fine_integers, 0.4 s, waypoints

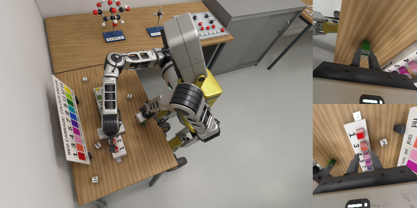R 430 59 102, 0 -14 -99, 100 0 0, 34. L 245 -2 51, 5 -21 -98, 97 24 0, 21. Base. Camera 461 401 950, -30 -45 -84, -92 38 13
43037,5858,10242,21459,21538,-1489,3449,24538,-185,5124,18243,23408,-1977,2140,0,0,0

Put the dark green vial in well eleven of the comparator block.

43956,-1490,10586,21792,21518,-1294,4449,24555,-190,4958,18248,23421,-1958,1766,-2,-2,-2
